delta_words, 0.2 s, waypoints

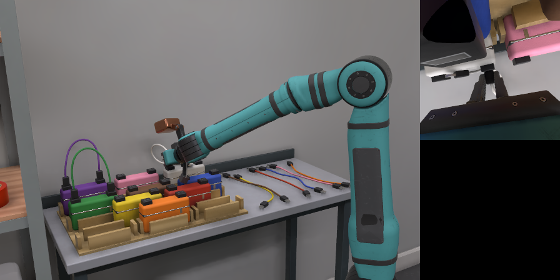R -155 522 1595, -41 46 79, -89 0 -46, 19. Base. Camera 645, -1 27 96, 100 3 0

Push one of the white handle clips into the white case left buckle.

R up 1 tipaway 0 close 19 B500500500
